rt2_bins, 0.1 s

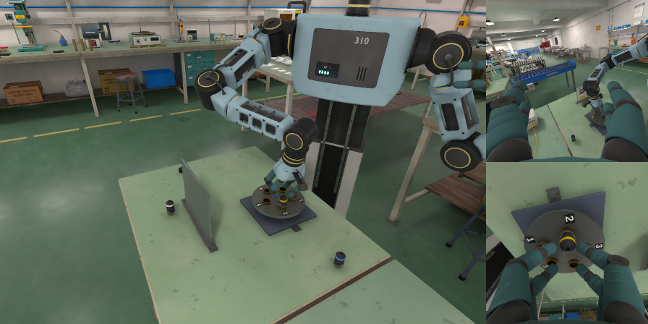R 321 -72 95, -18 -20 -96, 73 -69 1, 28, tips 19 -22 131, 19 22 131, -19 22 131, -19 -22 131. L 309 291 476, 49 -87 -7, -87 -48 -16, 112, tips 19 66 131, 19 -66 131, -19 -66 131, -19 66 131. Base. Camera 975 134 596, -76 -40 -51, -47 88 2

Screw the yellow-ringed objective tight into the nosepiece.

0 131 127 127 128 128 172 191 128 128 128 128 128 128 128 128 128 128 128 128 128 128 128 128 128 128 0 128 128 128 128 128 128 128 128 128 128 128 128 128 128 128
